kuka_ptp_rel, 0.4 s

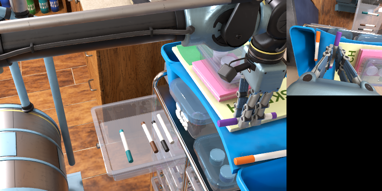R joints -85 13 88 -1 90 1, 315 649 1063, 0 0 -100, -99 10 0, 14. Camera 758 280 1592, -72 21 -67, 29 96 0

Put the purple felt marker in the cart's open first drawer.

PTP_REL {A1 -2.81, A2 -9.84, A3 1.81, A4 0.00, A5 -0.05, A6 19.25}
GRIP(8.2)
